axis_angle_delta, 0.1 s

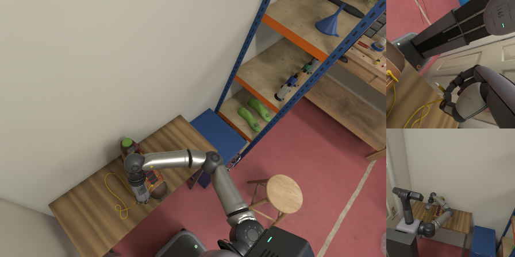R 441 6 148, 16 23 -96, -98 13 -13, 0, tips 15 32 90, 16 45 92, 6 38 54, -9 36 48. Base. Camera 251 88 1043, 27 -46 -84, -68 -71 17

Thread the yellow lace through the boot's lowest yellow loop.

position: 1.1 -6.0 0.8; rotation: 0.29 -0.34 0.90 21.1; thumb: 0.1 0.3 -0.2; index: 0.1 -0.4 -0.2; middle: 0.0 0.0 0.0; ring: 0.0 0.0 0.0
base: 0.0 0.0 0.0
